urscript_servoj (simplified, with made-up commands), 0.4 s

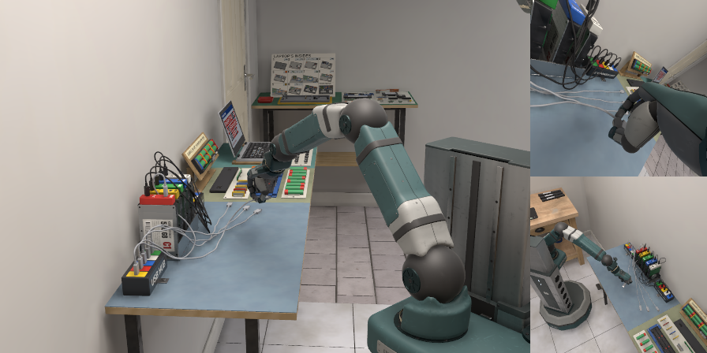R joints 100 36 81 18 0, -50 -696 97, -2 -14 -99, -18 -97 14, 0, tips 18 38 106, 19 53 108, 6 45 62. Torso joints 494. Base. Camera 966 658 681, -59 -76 -29, -79 62 -2
servoj([1.7492, 0.6219, 1.4121, 0.3170, 0.0072])
rq_move(255)
set_thumb([0.018, 0.038, 0.106])
set_index([0.019, 0.053, 0.108])
set_middle([0.006, 0.045, 0.062])
set_torso([0.494])
set_base([0.000, 0.000, 0.0000])

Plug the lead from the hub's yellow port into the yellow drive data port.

servoj([1.7240, 0.5019, 1.5351, 0.2352, 0.3202])
set_thumb([0.018, 0.044, 0.103])
set_index([0.020, 0.046, 0.104])
set_middle([0.006, 0.045, 0.063])
set_base([0.000, 0.000, 0.0002])
